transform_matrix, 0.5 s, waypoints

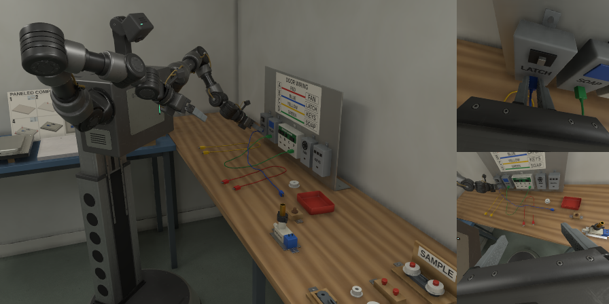R 376 -84 1209, 22 76 -61, 95 -31 -5, 110. L 302 723 915, 58 58 -58, 71 -71 0, 17. Base. Camera 1073 -1230 1568, -41 84 -35, 90 43 -2
right matrix: 0.224 0.949 0.221 0.376 0.566 -0.312 0.763 -0.084 0.793 -0.046 -0.607 1.209; gripper: 0.110
left matrix: 0.408 0.708 0.576 0.302 0.407 -0.706 0.579 0.723 0.817 -0.002 -0.577 0.915; gripper: 0.017
base: 0.000 0.000 0.000

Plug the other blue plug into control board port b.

right matrix: 0.224 0.949 0.222 0.375 0.566 -0.312 0.763 -0.085 0.794 -0.045 -0.607 1.209
left matrix: 0.408 0.708 0.576 0.301 0.407 -0.706 0.579 0.722 0.817 -0.002 -0.577 0.916; gripper: 0.034
base: 0.000 0.000 0.001
